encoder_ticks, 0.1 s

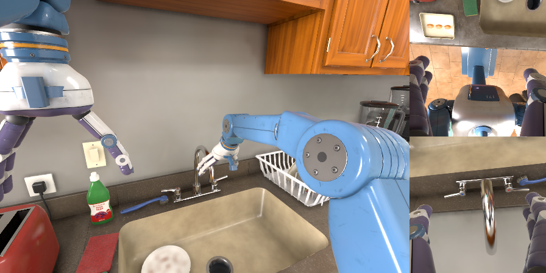R joints 147 13 67 -10 -46 -93, 733 -341 434, 53 -3 -85, 6 100 0, 126, tips 0 -75 146, 12 74 147, -12 74 147. L joints 170 -19 53 21 -114 103, 450 46 636, 0 0 -100, 1 -100 0, 126, tips 0 75 145, 12 -74 147, -12 -74 147. Torso joints 684. Camera 164 -37 771, 87 -38 -31, -40 -92 1
3718,2199,2808,1936,1522,996,126,0,-75,146,12,74,147,-12,74,147,3981,1827,2652,2287,755,3220,126,0,75,145,12,-74,147,-12,-74,147,684

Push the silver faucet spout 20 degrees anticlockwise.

3686,2203,2779,1944,1526,984,126,0,-75,146,12,74,147,-12,74,147,3979,1827,2650,2287,754,3221,126,0,75,145,12,-74,147,-12,-74,147,684
